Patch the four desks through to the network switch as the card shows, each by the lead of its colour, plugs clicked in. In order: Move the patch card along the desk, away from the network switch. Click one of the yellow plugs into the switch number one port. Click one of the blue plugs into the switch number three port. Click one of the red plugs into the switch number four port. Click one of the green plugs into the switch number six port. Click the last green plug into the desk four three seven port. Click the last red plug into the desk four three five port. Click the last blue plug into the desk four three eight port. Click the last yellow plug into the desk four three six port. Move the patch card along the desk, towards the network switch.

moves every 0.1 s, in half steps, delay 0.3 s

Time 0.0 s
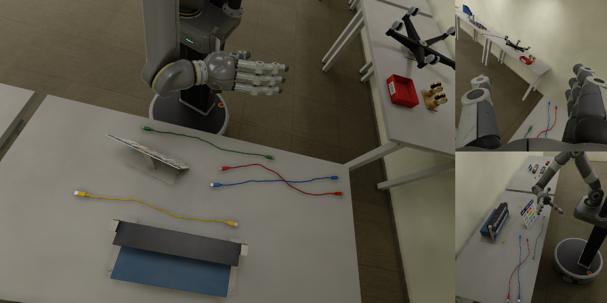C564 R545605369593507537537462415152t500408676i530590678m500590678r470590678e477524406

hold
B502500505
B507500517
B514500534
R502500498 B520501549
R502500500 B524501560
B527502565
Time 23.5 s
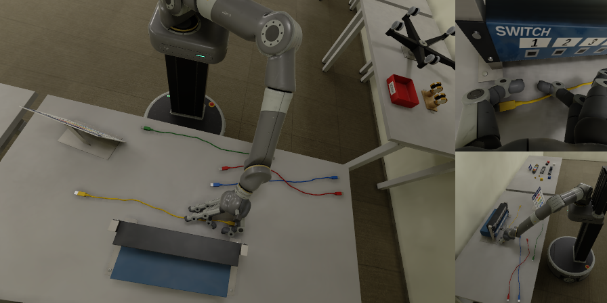C564 R529702261463567436409486538022t500476658i530624658m500521660r470622659e552585375

R498500502
hold
hold
hold
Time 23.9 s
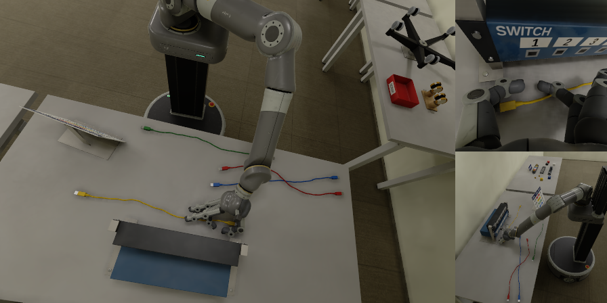C564 R530702261463567436409486538022t500477657i530624658m500521660r470622659e552585375

Rt500499501
R500500502
R501498510502498502500
R503498518
R505498524
R506498528
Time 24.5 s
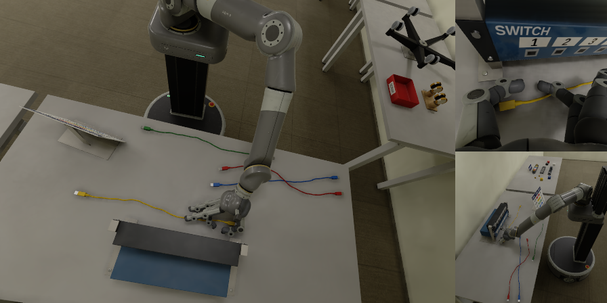C564 R529701262463567436409485538022t500476658i530624658m500521660r470622659e552585375

R504498532
R506498536
R508500538t500500499
R506500538
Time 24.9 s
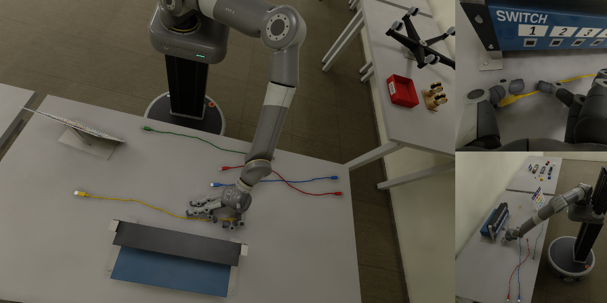C564 R530701266463568436408485537022t500476658i530624658m500521660r470622659e555583379

R504500538
R506500536
R508500532
R506500528
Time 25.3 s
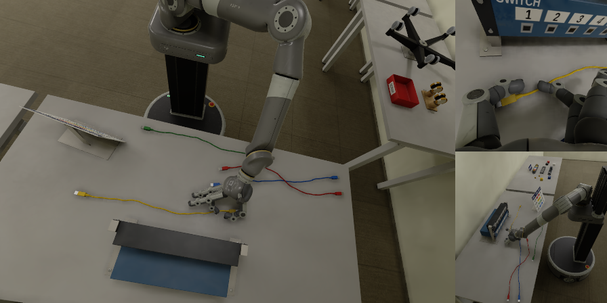C564 R532701275463568436408485537022t500476658i530624658m500521660r470622659e559582386

R503500524
R503500516
R500500508
R500500502
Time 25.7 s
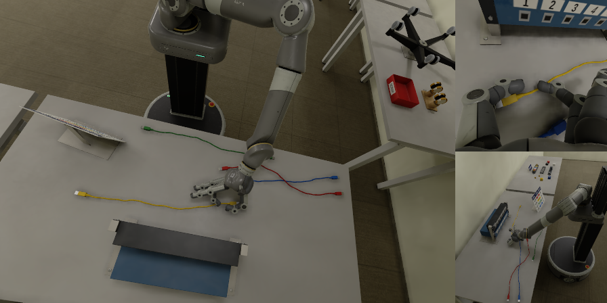C564 R533701282463568436408485537022t500476658i530624658m500521660r470622659e563581392

hold
hold
R498486496500496500500
R496474492500492500500
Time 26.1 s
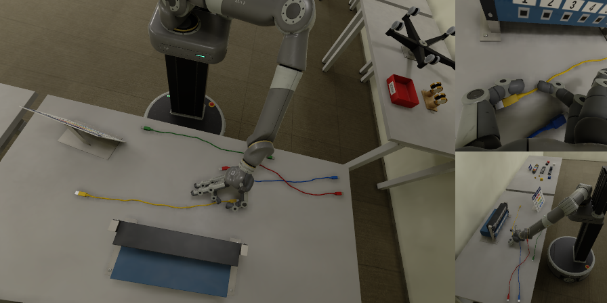C564 R533701284463568436408485537022t500476658i530624658m500521660r470622659e564581394

R496474496500484500500
R496480502500476498500
R497484510500470498500
R497486514500468498500e551596587
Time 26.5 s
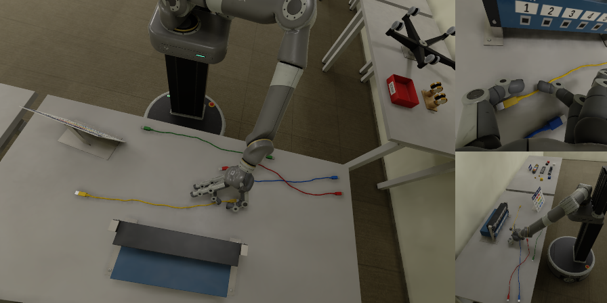C564 R533698283466568435407485533022t500476658i530624658m500521660r470622659e564579395

R499488516498466498500e539610580
R499490516498462498500e526606565
R499492516498462498500e513596547
R499492516500462496500
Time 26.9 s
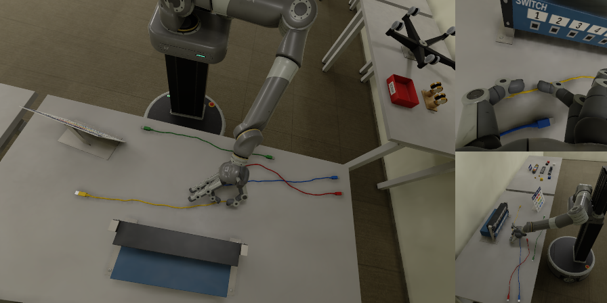C564 R533695285480568430402486514022t500476658i530624658m500521660r470622659e573591410

R499494516500462496500
R499498516500462496500
R499498514500462498500
R497496512500462496500
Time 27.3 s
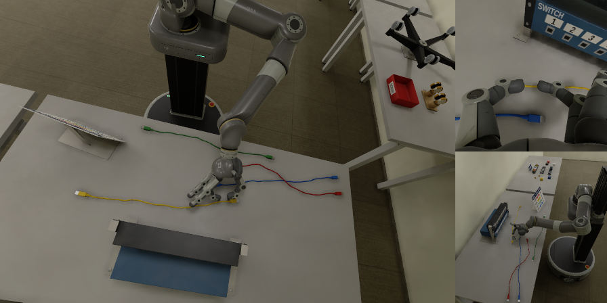C564 R533692288502568427402487485022t500476658i530624658m500521660r470622659e576611420

R497498512502462496500
R494498508502462496500e477538451
R496500506504462496500e474528441
R496500504504462496500e476494427
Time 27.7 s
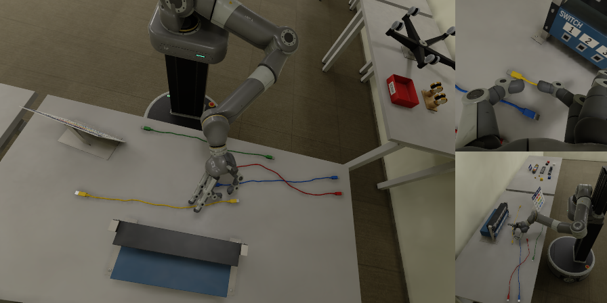C564 R534691292527568431412488455022t500476658i530624658m500521660r470622659e574621417

R498500502504462496500
R498498502504462496500
R496500502504462496500e466504432
R496500500504462496500e463476422
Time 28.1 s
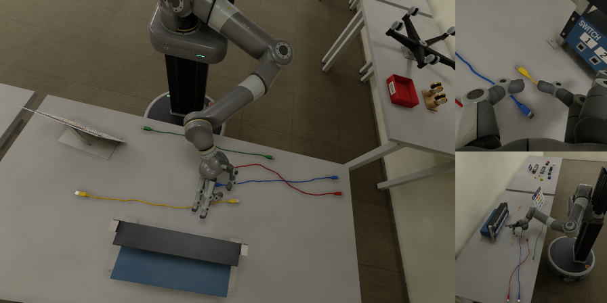C564 R534690294546568443428491431022t500476658i530624658m500521660r470622659e570626406

R498500500504462498500
R498500500504462498500
R498500502504462498500
R498498500504462498500
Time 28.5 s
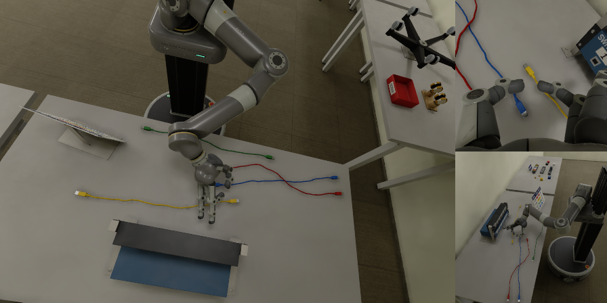C564 R534689295561568459451493413022t500476658i530624658m500521660r470622659e563625391

R500498500504462498500
R500500500504462498500
R500500500504466500500e459452448
R498498502502470500500e463444456
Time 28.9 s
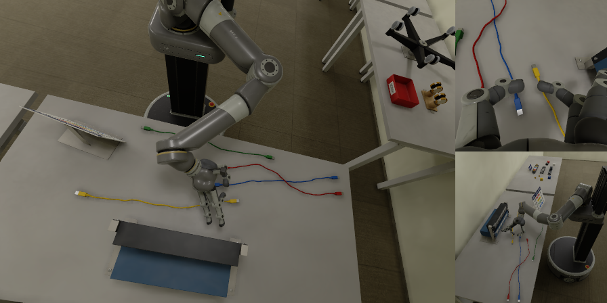C564 R534689296571568480477495403022t500476658i530624658m500521660r470622659e555622379

R500498502502476500500
R500498500502482500500
hold
hold
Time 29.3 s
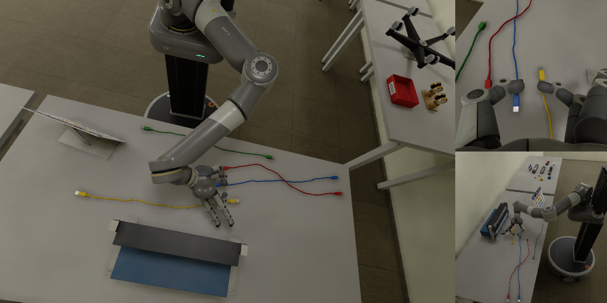C564 R534689296574567499502497400022t500476658i530624658m500521660r470622659e546612368

hold
R511508489496500500500
R523520477494498500500
R530528468492498500500
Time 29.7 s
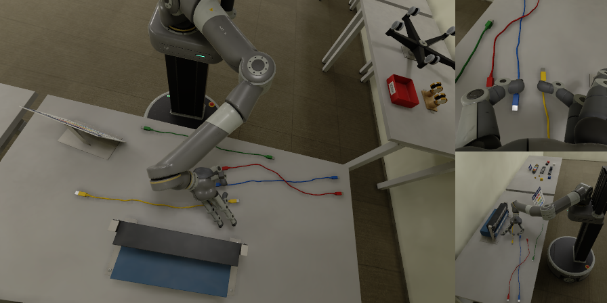C564 R534689296574567504508498400022t500476658i530624658m500521660r470622659e543610365

R530532466490500499500
R526534472492502498500
R521534481494502500500e500536508
R512528491e500528506
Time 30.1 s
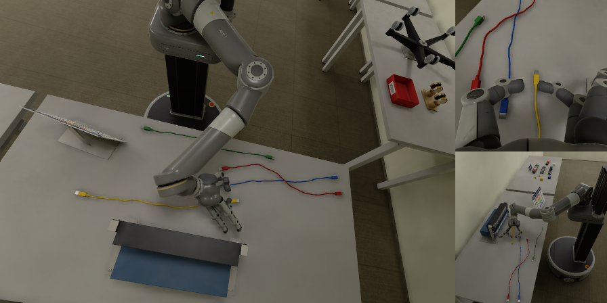C564 R540694291574567502509493401022t500476658i530624658m500521660r470622659e543615365

R506522498e500518504
hold
R500504500r500505495
Rr500505495
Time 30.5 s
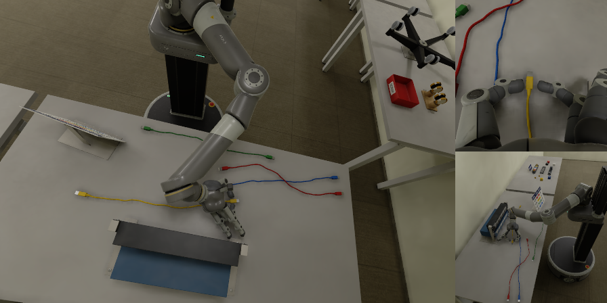C564 R544700287574567500509490401022t500476658i530624658m500521660r470622659e543622366

hold
Rt500504500m500496500r500503497
R500502500t500505500m500495500r500502498
hold
Rt500504500m500495500
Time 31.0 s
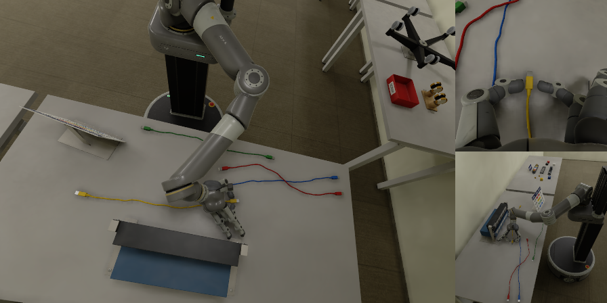C564 R544701287574567499509489401022t500476658i530624658m500521660r470623659e543623367

R500502500t500503500m500495500
Rt500503500m500495500
Rt500504500m500495500
Rt500502498i500500499m500495497
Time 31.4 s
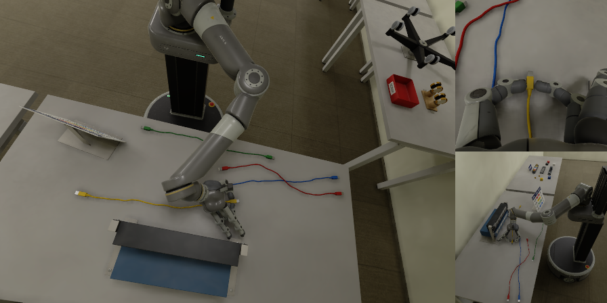C564 R544701287574567499509489401014t500480658i530624658m500517660r470622659e543623367

Rt500507495i500497502m500486491r500499501
Rt500513491i500494505m500477484r500495504
Rt500515490i500493505m500476483r500491507
Rt500516490i500494504m500475483
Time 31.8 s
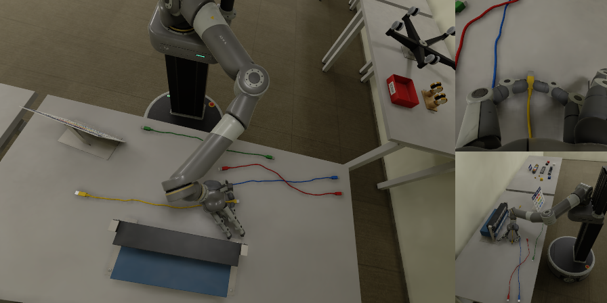C564 R544701287574567499509489401007t500482658i530622659m500513660r470622659e543623367

Rt500517490i500496503m500474483
Ri500499501r500492506
hold
hold
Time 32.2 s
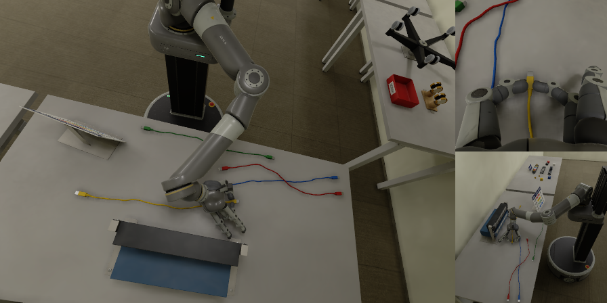C564 R544701287574567498508488401007t500482658i530608670m500512660r470620661e543623367

Ri500506496r500507494
Rr500512489
Ri500506496r500513487
Ri500506496r500510490
Ri500506495r500499500
